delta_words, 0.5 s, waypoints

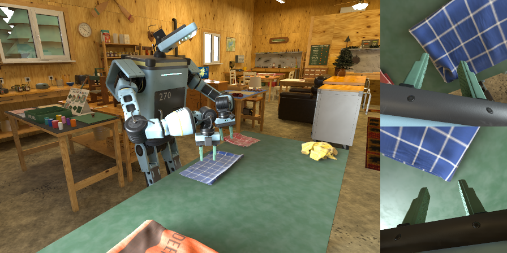R 77 449 971, 3 100 -1, 100 -3 1, 48. L 211 449 1252, 13 99 -11, -97 11 -19, 48. Base. Camera 1374, 0 29 96, 100 2 0

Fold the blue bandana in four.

R right 62 down 22 away 66 tipaway 6 ccw 31 tipleft 5 L left 86 down 23 near 37 tipnear 7 ccw 25 tipleft 1 open 3 B500500500
